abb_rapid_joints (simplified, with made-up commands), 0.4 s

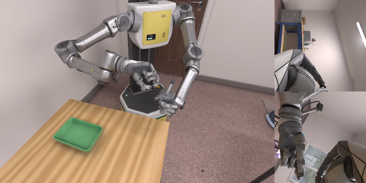R joints 19 75 -23 109 -49 8 43, 662 -322 949, 99 -1 -15, 2 100 8, 0, tips 18 41 122, 20 58 124, 7 47 74, -11 45 65. L joints 69 -5 -81 35 -85 -51 -83, 699 -311 904, 14 -78 62, -99 -12 7, 0, tips 17 -39 134, 18 -61 135, 7 -49 68, -11 -47 60. Torso joints 544. Camera 1016 -536 1273, -70 30 -64, 40 92 -1
T_ROB_R: MoveAbsJ [19.1,74.7,-22.9,109.2,-49.4,8.0,43.3], v10, fine, tool0;
T_ROB_R: g_MoveTo 0.0;
T_ROB_R: Set_thumb [18.2,41.4,122.2];
T_ROB_R: Set_index [19.9,58.0,123.8];
T_ROB_R: Set_middle [7.3,47.3,73.9];
T_ROB_R: Set_ring [-10.6,44.7,65.3];
T_ROB_L: MoveAbsJ [68.5,-5.5,-80.7,35.5,-85.4,-50.7,-83.3], v10, fine, tool0;
T_ROB_L: g_MoveTo 0.0;
T_ROB_L: Set_thumb [16.7,-38.9,133.7];
T_ROB_L: Set_index [17.7,-61.4,134.8];
T_ROB_L: Set_middle [7.3,-48.8,67.7];
T_ROB_L: Set_ring [-10.8,-47.0,60.3];
Set_torso [543.7];

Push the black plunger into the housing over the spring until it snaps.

T_ROB_R: MoveAbsJ [22.6,68.5,-24.8,103.6,-50.6,10.3,39.5], v100, fine, tool0;
T_ROB_R: g_MoveTo 0.5;
T_ROB_R: Set_thumb [17.9,43.6,121.3];
T_ROB_R: Set_index [20.3,55.3,122.6];
T_ROB_R: Set_middle [7.2,47.3,74.7];
T_ROB_R: Set_ring [-10.6,44.8,65.2];
T_ROB_L: MoveAbsJ [68.5,-5.4,-80.7,35.6,-85.4,-50.7,-83.4], v10, fine, tool0;
T_ROB_L: Set_thumb [18.1,-74.4,115.9];
T_ROB_L: Set_index [24.0,-28.6,116.9];
T_ROB_L: Set_middle [7.2,-48.8,67.6];
T_ROB_L: Set_ring [-10.8,-46.4,60.4];
